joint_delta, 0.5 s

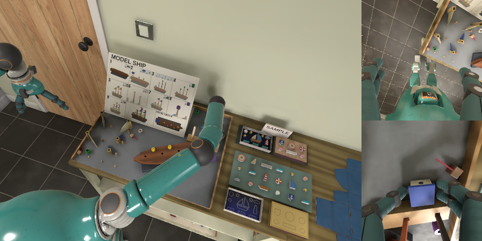R joints 113 91 -112 55 113 -81 96, 473 -644 833, -15 -6 -99, -38 -92 12, 50, tips 0 -34 145, 12 33 147, -12 33 146. L joints 140 48 -61 86 -63 115 -11, 438 45 1148, 0 0 -100, 0 -100 0, 126, tips 0 75 145, 12 -74 147, -12 -74 147. Torso joints 376. Base. Camera -85 -364 1839, 55 -11 -83, -7 -99 8

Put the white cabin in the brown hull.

R499499501499501501499489t500506500i500493500m500494500 B500500500
